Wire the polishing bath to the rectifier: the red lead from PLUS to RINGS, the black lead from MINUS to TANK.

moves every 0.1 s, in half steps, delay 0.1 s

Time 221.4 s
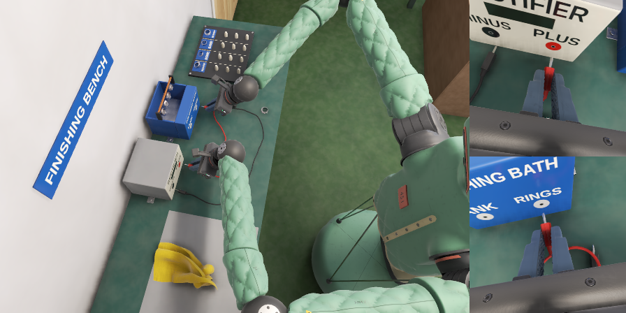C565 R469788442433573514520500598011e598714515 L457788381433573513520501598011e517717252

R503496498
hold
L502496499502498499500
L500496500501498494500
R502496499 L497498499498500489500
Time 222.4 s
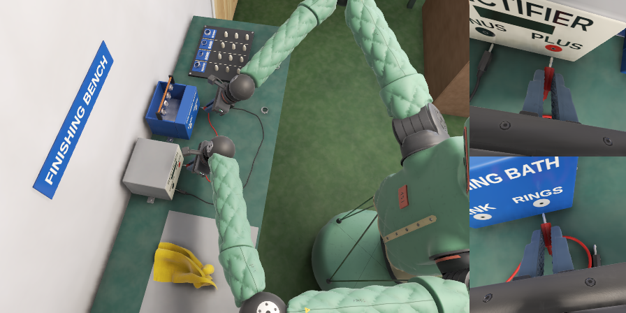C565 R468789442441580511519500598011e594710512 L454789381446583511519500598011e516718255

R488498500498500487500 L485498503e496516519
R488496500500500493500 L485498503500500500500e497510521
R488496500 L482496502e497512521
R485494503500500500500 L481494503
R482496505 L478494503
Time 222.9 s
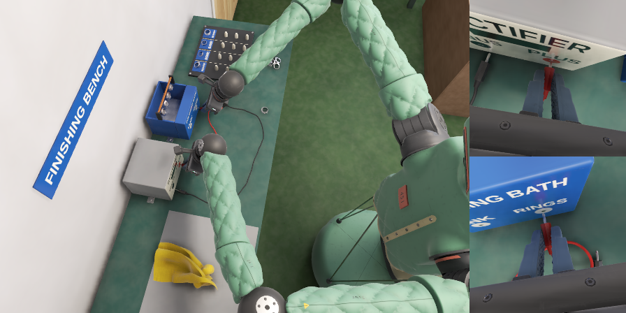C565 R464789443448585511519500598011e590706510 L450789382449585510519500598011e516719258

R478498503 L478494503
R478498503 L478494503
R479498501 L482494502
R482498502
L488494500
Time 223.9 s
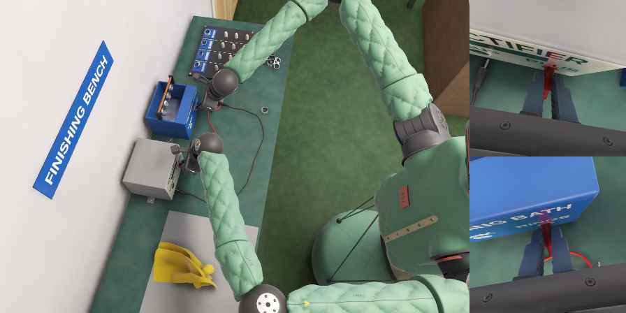C565 R461789443450586510519500598011e587704508 L449789383448585510519500598011e516720258

R503498498 L503494498
hold
hold
R501496497 L501494497
R499496498500500500523 L499494498500500500523
hold
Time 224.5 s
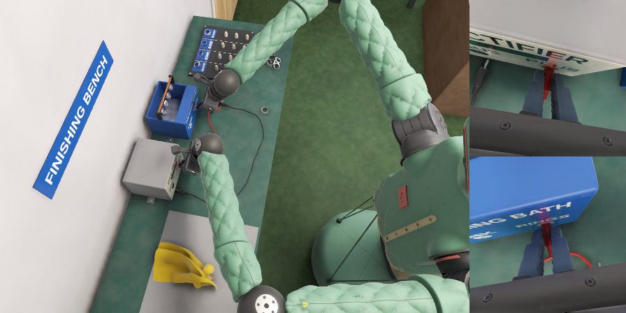C565 R461789443448585510520500598011e588704508 L449789383448585510519500598011e516719258

hold
L503498498501500502500
L503496498
R508490497 L505490497
R512482497500500500503 L509482496500500500503
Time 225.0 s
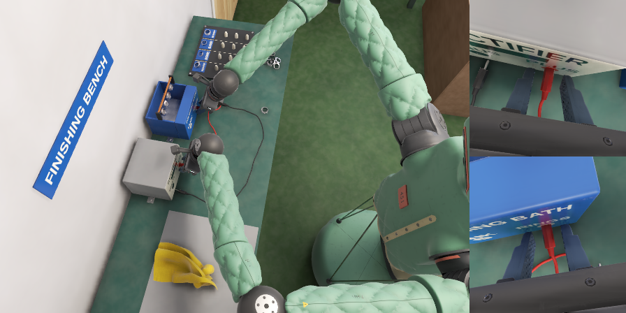C565 R460789443448585510520500598034e588704508 L448789383448585511519499598034e516719257

R517472496 L517472496
R520464494 L523464495500500500505
R524460494e512504507 L524460494
R524460494500500500503 L524462494
R520470494 L518470495
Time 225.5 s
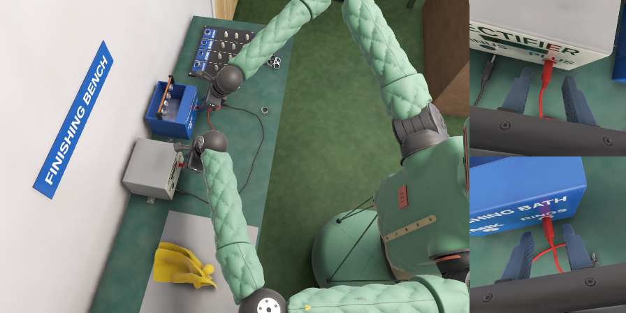C565 R465782443448585510520500598040e593705511 L453781382448585511519499598039e517714255

R511476495 L514478496
R508488497
L503494498
hold
R502496499
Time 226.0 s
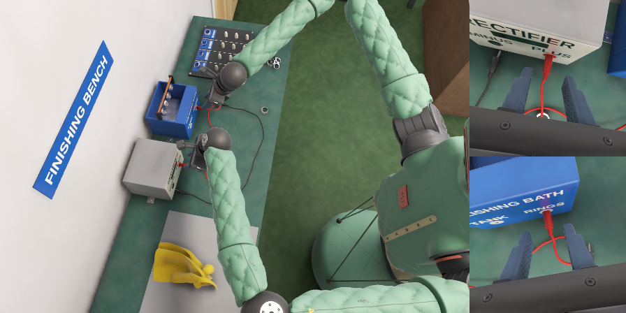C565 R467779442449585510520500598040e594705511 L455778381448585510519500598039e517713254

hold
hold
hold
L503496498
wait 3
R510496501502500503500 L502498489502502503503
R521498503504502509503 L503498479504502509504
R539498508508506516500 L505502461507504517500
R554498513510508522506 L507502448508508523504e508506442
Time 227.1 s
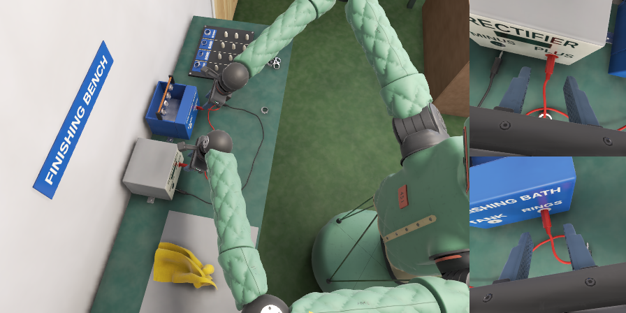C565 R470779443445583512521499598040e599709514 L455778379444582512520499598043e518713248

R570504519511510528500 L506508429509510528500
R579510522511512531503 L508512421509510532500
R575512523507512529500 L508514425507510529500
R558512519504508524500 L506512439504508521503e513524439
R539510515501506516500 L504510459502504513500
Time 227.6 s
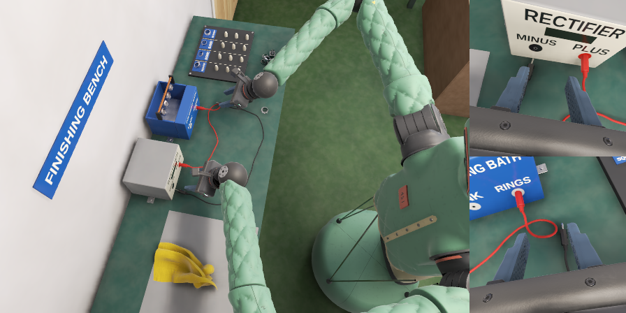C565 R487781448428566524530498595049e619733522 L457781361427565523529498596050e523717226

R525510510498504508500 L504510473500502507500
R514504503499504503500 L503504486499502503500
hold
hold
R502496499
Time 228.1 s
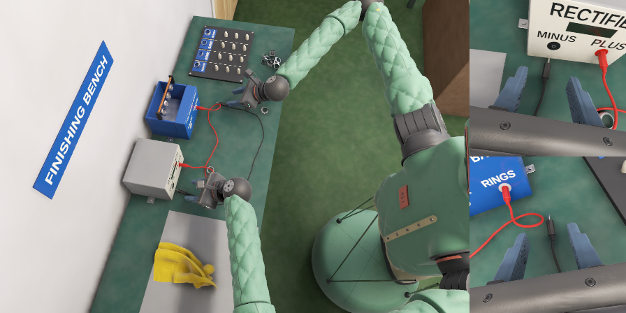C565 R491783450426562526533500594049e623738523 L457783356425561524531500595050e524718222

L502496499
hold
R502502499500500500496 L499500498500500500497
R500510500 L496506501
R497522499500500500484 L491516504500502500491
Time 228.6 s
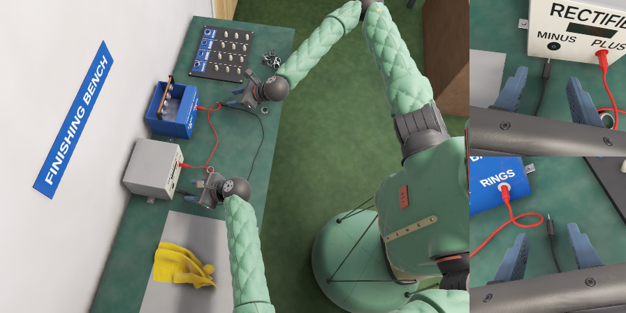C565 R491785450426562526533500594045e622738523 L456784356425562524531500595047e523719223

R494536502501502502500 L483524507500504500500
R491540504500502500497 L478530507500504500494
R486532504500502500500 L478532507500504500500e490522521
R483520507 L481528508498504501497
R481514508e471476495 L483522507
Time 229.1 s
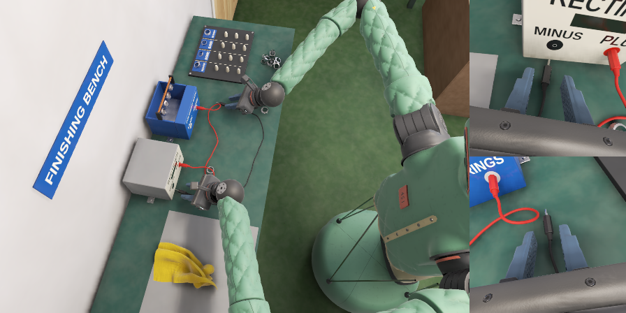C565 R487793452426561527534500594030e617733522 L451792359426562527534500594032e522723226

R481510508e472482494 L489520505
R480510506e466474491 L491516504
R482506505e468472492 L492512503
R488504503e474478493 L494506502
Re483482497 L497502499
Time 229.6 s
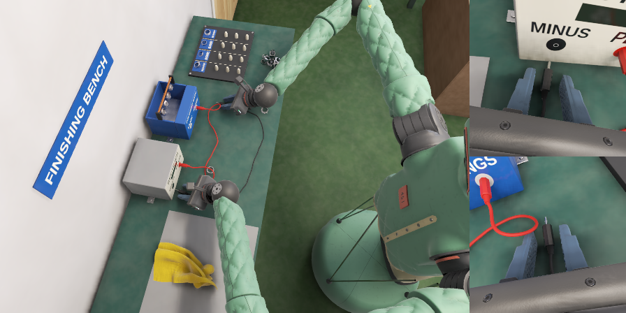C565 R482797454426561527534500594030e613730521 L448797360426562527534501594032e521726228

R500496500
hold
hold
R502496499500500500470 L501498497500500500468
hold
L503496498
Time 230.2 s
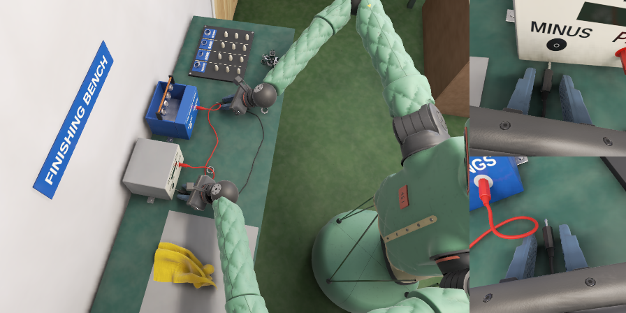C565 R482797454426562527534500594029e613729521 L447797360426562527534501594021e521726228

hold
hold
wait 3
R506492498 L505490497
R511488495 L509482496
R515480490 L516470495503500501500
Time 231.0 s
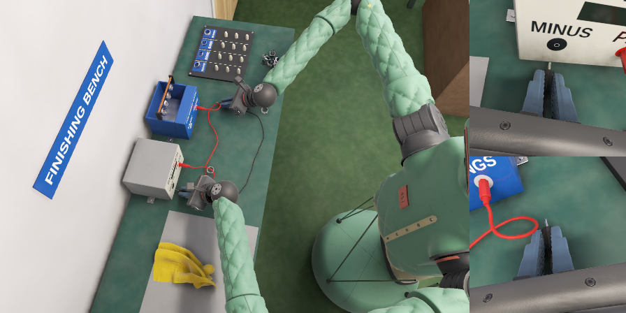C565 R482796454426562527534500594011e614730521 L448796360426562527534501594011e521726227

R518470484501498502500 L520460494504500499500
R515458469504496502500 L524446494509500499500e507480488
R508448454504494502500 L528438496512498500500
R491444439507492503500 L531440499516496499500
R472444432507490503500 L528450503515494497500
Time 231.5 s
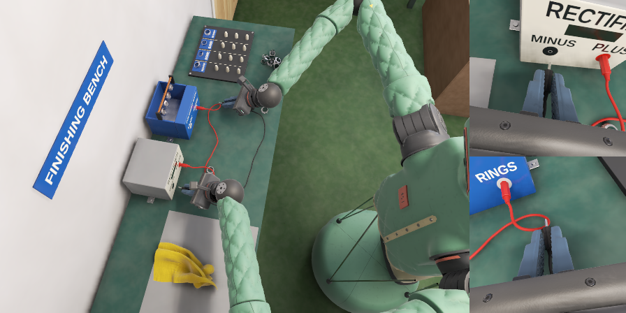C565 R485787446424560526531499595011e610725520 L453784359426560530533494594011e523721222

R456458429504488502500 L521470503511494498500
R444472429501488502500 L512486504506492501500
R441494436498490501500 L504508502498490504500e488508529
R444510441497492502500e406454451 L495520503491488504500e484504541
R454520451495494503500e422480460 L487526502487488506500e483504547
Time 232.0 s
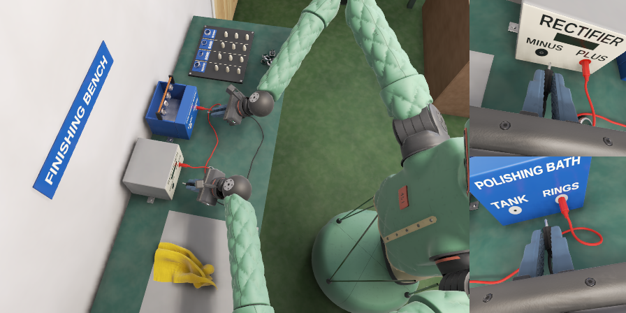C565 R472781429421558520523497597011e589706509 L456781360424558528527490596011e522722225

R466524463495496503500 L483528499487490506500
R479516475497496502500 L484518498489494505500
R490510480 L491510497492496503500
R496502491 L498502497
hold
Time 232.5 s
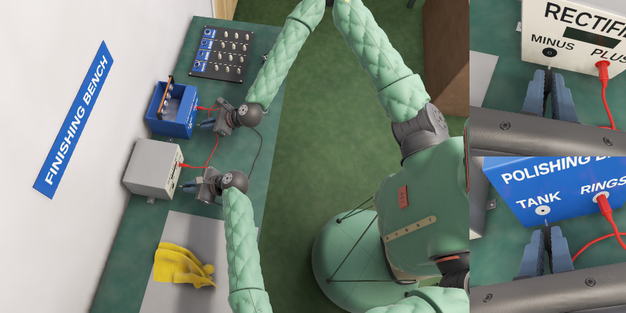C565 R465787421420557516519500598011e580705504 L452787360420558517520500598011e520722231

L502498499
hold
hold
hold
L497498499499498498500
L493502500498498497500
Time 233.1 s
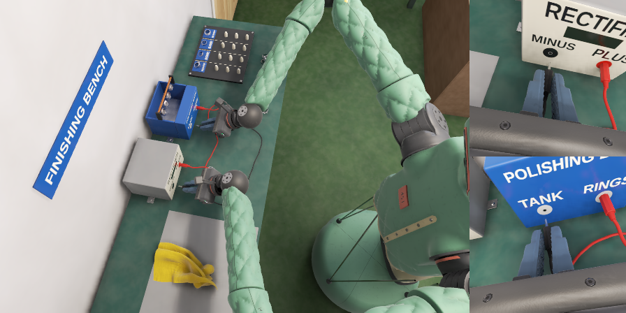C565 R464787421420557516519500598011e580705505 L452787360420558517520500598011e520722231

R497498499499500498500 L489504502498498494500
R493502500498500497500 L485504503498500494500
R487504502498500494500 L482500502499500496500
R484504501498500494500 L484498501
R483500504499500496500 L484496501e495506518
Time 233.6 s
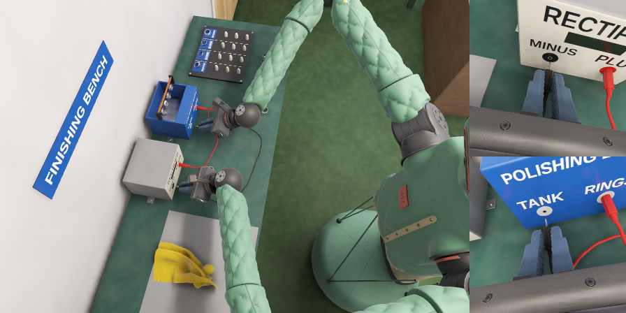C565 R462788422422560515519500598011e578703503 L448788361423561515519500598011e519723233

R485498503 L482496502e494506520
R485496503 L481496503e494506520
R482496502 L478496503
R481496503 L479496501
R476496504 L478496503
